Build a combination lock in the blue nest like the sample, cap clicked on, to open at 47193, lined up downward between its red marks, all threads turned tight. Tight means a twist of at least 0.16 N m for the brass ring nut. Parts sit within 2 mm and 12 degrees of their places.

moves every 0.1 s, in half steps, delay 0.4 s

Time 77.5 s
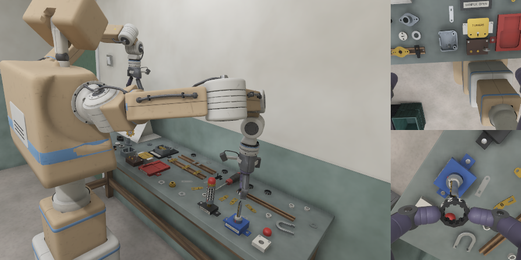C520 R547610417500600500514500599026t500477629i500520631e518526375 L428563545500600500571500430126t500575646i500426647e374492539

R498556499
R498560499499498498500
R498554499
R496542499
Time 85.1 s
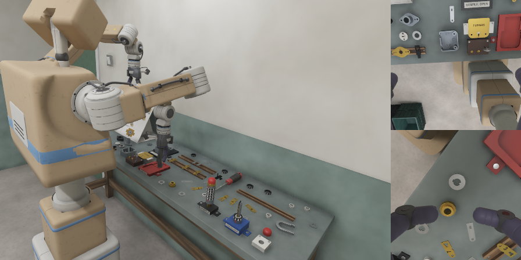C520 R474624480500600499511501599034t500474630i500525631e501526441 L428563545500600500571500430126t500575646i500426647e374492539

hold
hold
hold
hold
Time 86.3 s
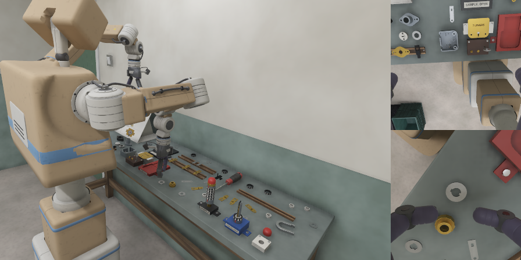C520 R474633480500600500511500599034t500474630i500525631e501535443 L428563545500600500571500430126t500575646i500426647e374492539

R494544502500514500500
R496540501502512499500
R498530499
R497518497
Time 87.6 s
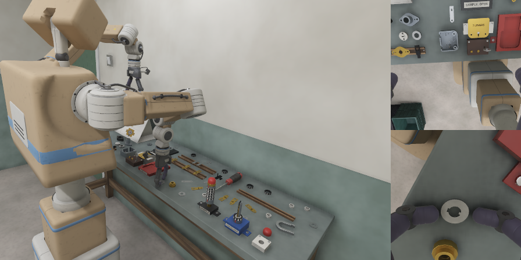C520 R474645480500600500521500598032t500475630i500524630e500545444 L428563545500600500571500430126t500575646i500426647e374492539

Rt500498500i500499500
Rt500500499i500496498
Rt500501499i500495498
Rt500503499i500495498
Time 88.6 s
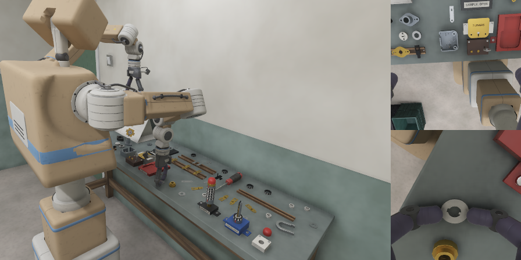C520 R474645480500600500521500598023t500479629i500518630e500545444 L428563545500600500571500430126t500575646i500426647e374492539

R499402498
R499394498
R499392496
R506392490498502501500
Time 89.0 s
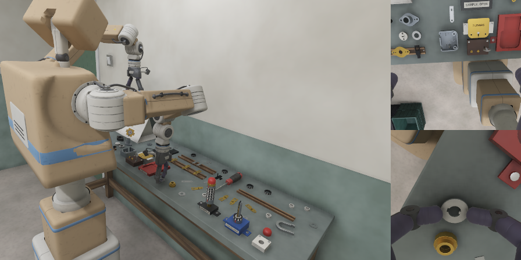C520 R474640480500600500521500598023t500479630i500518631e500540444 L428563545500600500571500430126t500575646i500426647e374492539

R518396483e501422465
R543414459498506501500e515426440
R570440436498508501500e533448416
R592466417500510500500t500504499i500494497e548478400
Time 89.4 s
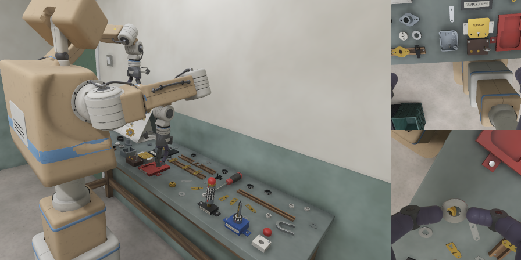C520 R474619480500600501521499598022t500479630i500518631e502526440 L428563545500600500571500430126t500575646i500426647e374491539

R602488410498512501500e548496394
R604498408498512501500e534494396
R605500407498512501500e527498393
R602498408499512498500e520508399
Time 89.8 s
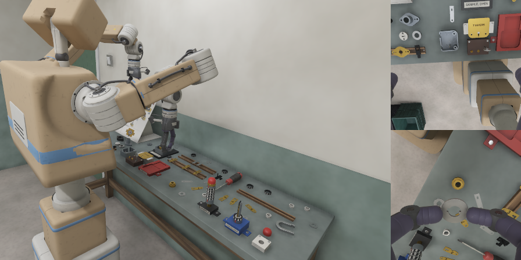C520 R482601473500600501525499597022t500479630i500518631e506512427 L428563545500600500571500430126t500575646i500426647e374492539

R604498408499512498500e514516405
R604498408499512498500
R604498410498512499500
R602496410497512497500
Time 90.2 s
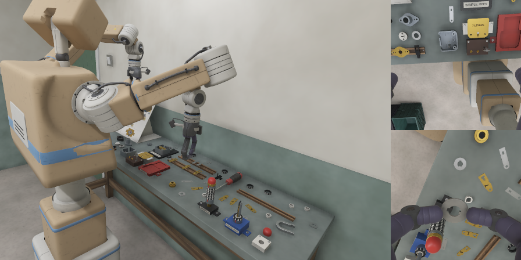C520 R505600454499600501533500594022t500479630i500518630e514510404 L428563545500600500571500430126t500575646i500426647e374492539

R599500413497512497500e499516457
R585518425499510496500e501518475
R569536440499508496500e506524490
R540546464e509528502
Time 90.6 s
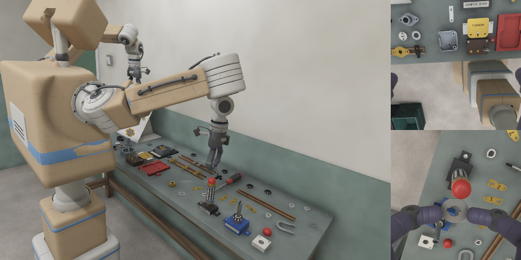C520 R527600434499600501542500591022t500479630i500518630e516515383 L428563545500600500571500430126t500575646i500426647e374492539

R513540488e508524508
R500524500
hold
hold
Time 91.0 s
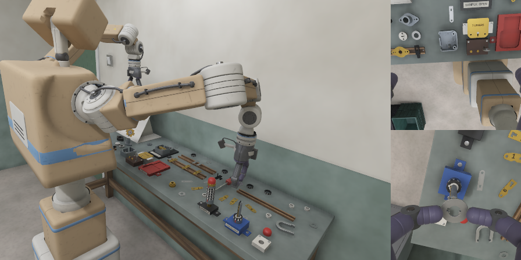C520 R546604418499600501548500588022t500479630i500518630e516520375 L428563545500600500571500430126t500575646i500426647e374492539

hold
hold
hold
hold
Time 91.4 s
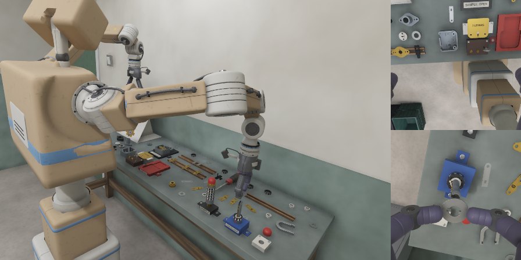C520 R548610416500600500549500587022t500479630i500518630e517523375 L428563545500600500571500430126t500575646i500426647e374492539

hold
hold
R494496502
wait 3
R498514499498502501500
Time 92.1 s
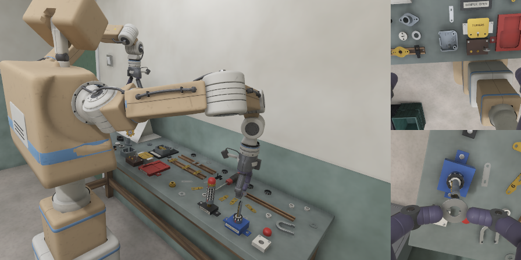C520 R548610416500600500549500587022t500479630i500518630e517523375 L428563545500600500571500430126t500575646i500426647e374492539

R498532499
R498534501500502500500
R496526501
R496514499
R496504499e503512505
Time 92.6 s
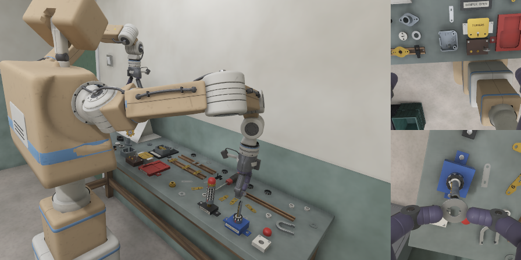C520 R548612416500600500549500587022t500479630i500518630e517523376 L428563545500600500571500430126t500575646i500426647e374492539

R498498499e503512503
hold
R498498501
R497498503
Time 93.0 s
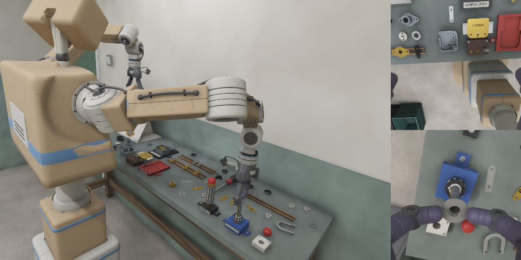C520 R548618417500600500550500587022t500479630i500518630e518526377 L428563545500600500571500430126t500575646i500426647e374492539

hold
R494496500
hold
R495496497
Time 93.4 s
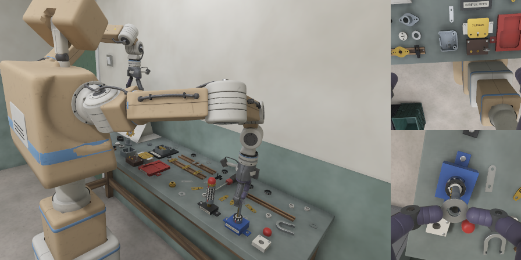C520 R548619416500600500550500587022t500479630i500518630e519528376 L428563545500600500571500430126t500575646i500426647e374492539

R497496497
R499496498
R500498500
R499498502
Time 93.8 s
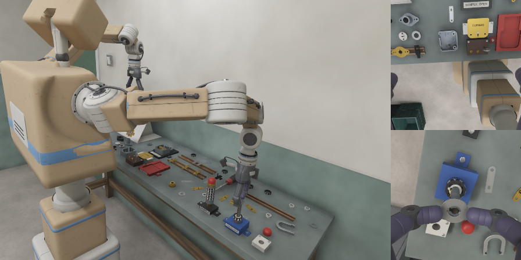C520 R547619417500600500550500587022t500479630i500518630e519528376 L428563545500600500571500430126t500575646i500426647e374492539

R496496501
hold
R496496499i500495498
hold
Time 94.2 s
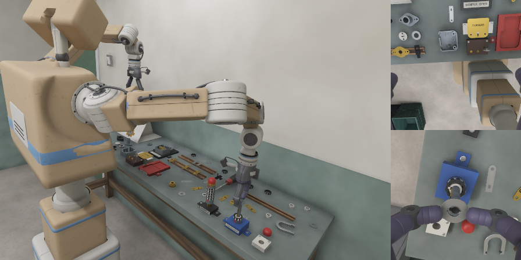C520 R548619416500600500550500587022t500479630i500518630e519528376 L428563545500600500571500430126t500575646i500426647e374492539

hold
R496502499
R496510499
R496522499
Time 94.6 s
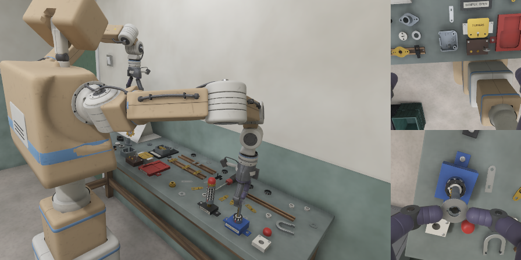C520 R548619417500600500550500587022t500479630i500518630e519528376 L428563545500600500571500430126t500575646i500426647e374492539

R498530499
R498536499
R496538499e506528507
R496532499e505528509
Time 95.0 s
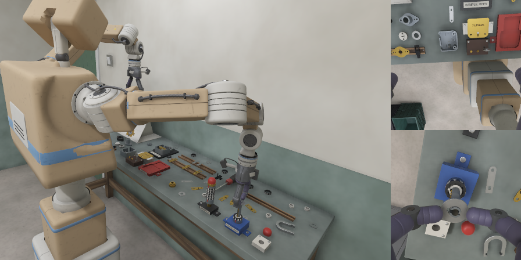C520 R548620417500600500550500587022t500479630i500518630e519529376 L428563545500600500571500430126t500575646i500426647e374492539

R498524499e503524510
R496516501
R496508499
R496502499
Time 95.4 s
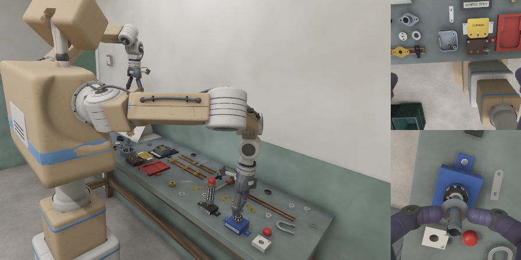C520 R548628417500600500550500587022t500479630i500518631e520533378 L428563545500600500571500430126t500575646i500426647e374492539

hold
hold
Rt500502499i500497499
Rt500501500i500499500
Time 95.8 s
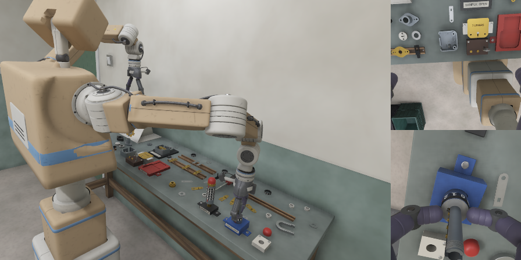C520 R548633417500600500550500587022t500479630i500518631e520536378 L428563545500600500571500430126t500575646i500426647e374492538

Rt500498500i500502500
Rt500495500i500504500
Rt500496500
Ri500504500
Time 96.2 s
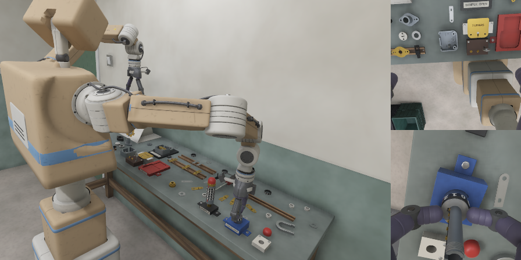C520 R547633416500600500550500587022t500479630i500518631e520536378 L428563545500600500571500430126t500575646i500426647e374492538

Ri500502500
Rt500501500
hold
hold
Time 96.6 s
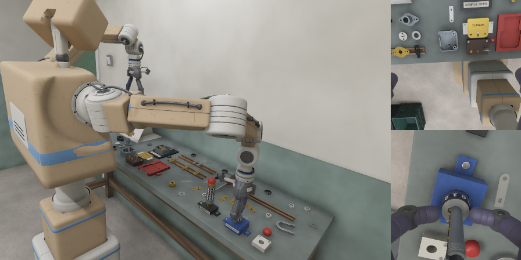C520 R547633416500600500550500587029t500475630i500521631e520536378 L428563545500600500571500430126t500575646i500426647e374492539

R498474501
R498448501
R496422501
R493408504500496500500
R480410526498474501500
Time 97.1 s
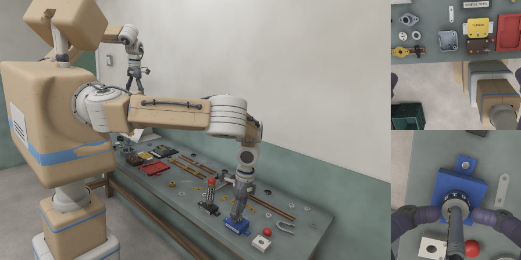C520 R547632416500600500550500587030t500476630i500523631e520536378 L428563545500600500571500430126t500575646i500426647e374492538

R465424553498448501500e500452537
R451456573498426501500e502456555
R446482583500414500500e503470565
R442496586501408502500
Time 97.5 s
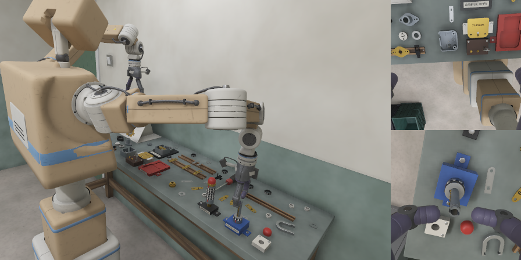C520 R547616417500600500547500588030t500476630i500523631e519531375 L428563545500600500571500430126t500575646i500426647e374492538

R442498586501410502500
R441500588501410502500
R442508586500412500500
R448532576502420499500
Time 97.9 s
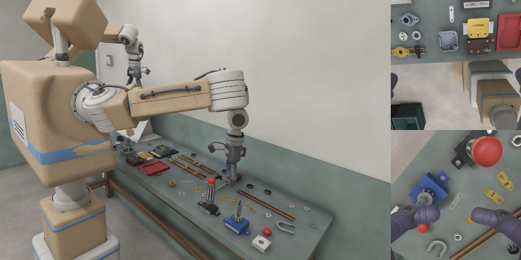C520 R537609433500600500493500600030t500476630i500523631e519523384 L428563545500600500571500430126t500575646i500426647e374492539

R454562566502430501500
R472582541501458502500
R489586513500484500500
R496574501502496499500
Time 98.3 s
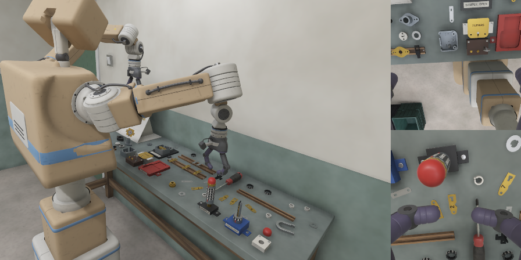C520 R526611452500600499434501575030t500476630i500523631e518520400 L428563545500600500571500430126t500575646i500426647e374492539

R498552499
R499526498
hold
hold
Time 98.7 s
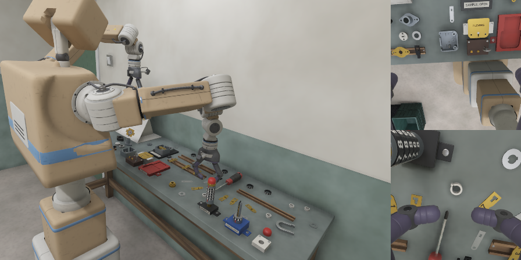C520 R521628459499600499416500554030t500476630i500523631e518529413 L428563545500600500571500430126t500575646i500426647e374492539

R498496499
hold
hold
hold
hold
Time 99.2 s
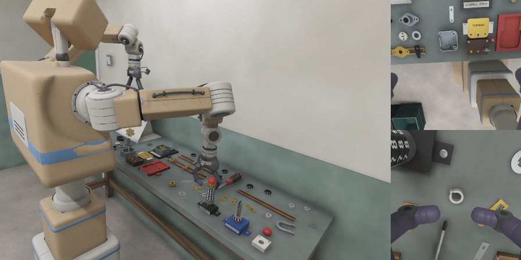C520 R521633459500600500416500555030t500476630i500523631e518534414 L428563545500600500571500430126t500575646i500426647e374492539

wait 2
R498518499500496500500
R498538501500492500500
R498544501500492500500
R496540501499494498500
R496528499
R498516499
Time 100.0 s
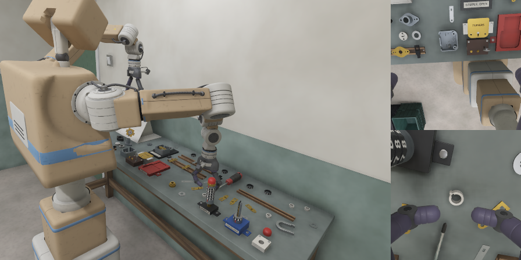C520 R521636459499600500415500553030t500476630i500523631e518535414 L428563545500600500571500430126t500575646i500426647e374492539

R498506499502500499500
hold
hold
Rt500505500i500495500
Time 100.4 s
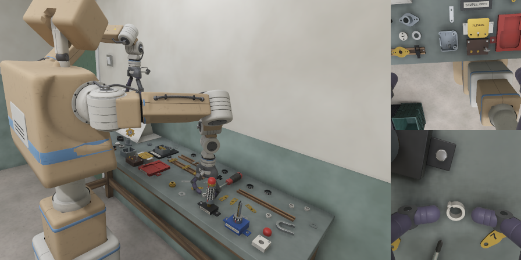C520 R521644459500600499413500550030t500476630i500523631e518540416 L428563545500600500571500430126t500575646i500426647e374492539

hold
Ri500495500
Rt500503500i500495500
Ri500495500
Rt500502500
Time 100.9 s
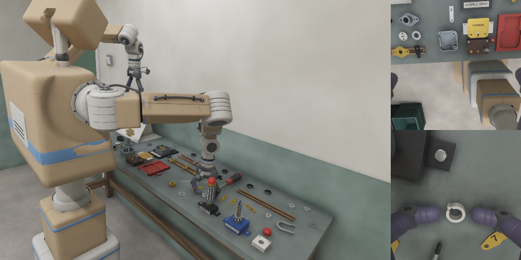C520 R521645459500600500413500550028t500477630i500522630e518541416 L428563545500600500571500430126t500575646i500426647e374492539

Rt500500501i500500501
Rt500500499i500498499
Rt500502499i500496498
hold
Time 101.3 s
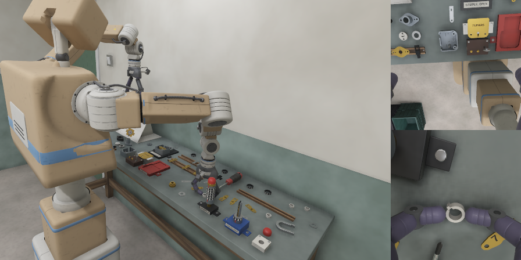C520 R521645459500600500413500550017t500482630i500516630e518541416 L428563545500600500571500430126t500575646i500426647e374492539

Rt500503499i500495498
hold
hold
R498476499t500503499e499480504
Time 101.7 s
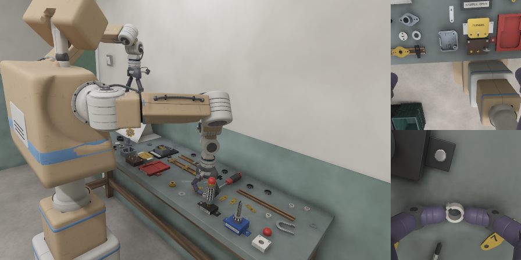C520 R521645459500600500413500550016t500482629i500515630e518541416 L428563545500600500571500430126t500575646i500426647e374492539

R498452499
R498428501
R498412499
R499402496
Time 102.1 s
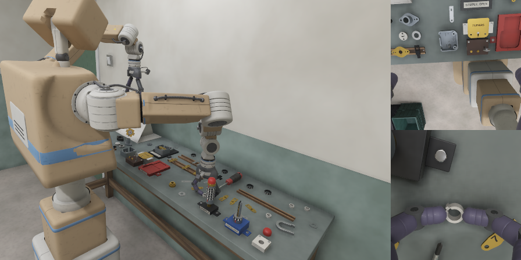C520 R521645459500600500413500550014t500483629i500514630e518541416 L428563545500600500571500430126t500575646i500426647e374492539

R504402491500506500500
R515410471502520499500
R531418446503536497500
R548448419507554496500e506480407
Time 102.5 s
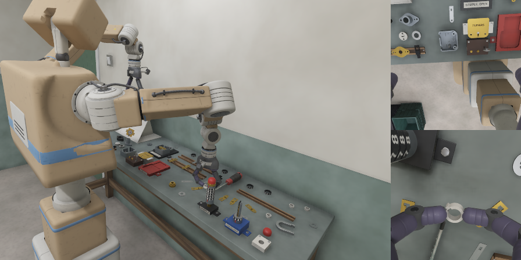C520 R521631459500600500413500550014t500483630i500514630e518532413 L428563545500600500571500430126t500575646i500426647e374492539

R558476399509566495500e505502389
R563492390511572495500e499518382
R563498390512572497500e491524389
R558500399512568497500
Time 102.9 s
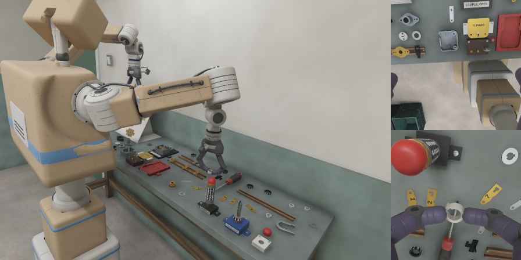C520 R525613454502600502421500562014t500483630i500514630e518522402 L428563545500600500571500430126t500575646i500426647e374492539

R548498417512556497500
R535498439508542498500
R522496459506528498500
R511496478502514499500
